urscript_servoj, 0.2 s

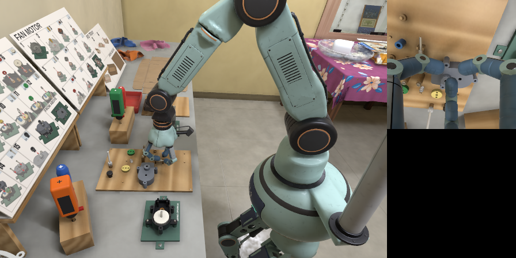R joints 12 21 120 4 32 -84, 389 -83 74, -1 1 -100, 36 93 0, 20, tips 0 -19 132, 15 9 132, -15 9 132. Torso joints 276. Base. Camera 357 527 671, -9 -80 -60, -100 5 8
servoj([0.2040, 0.3711, 2.0952, 0.0621, 0.5517, -1.4587])
rq_move(219)
set_thumb([0.000, -0.019, 0.132])
set_index([0.015, 0.009, 0.132])
set_middle([-0.015, 0.009, 0.132])
set_torso([0.276])
set_base([0.000, 0.000, 0.0000])

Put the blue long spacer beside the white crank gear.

servoj([0.3082, 0.3955, 2.0571, 0.0796, 0.5617, -1.7335])
rq_move(214)
set_thumb([0.000, -0.020, 0.133])
set_index([0.017, 0.010, 0.132])
set_middle([-0.017, 0.009, 0.133])
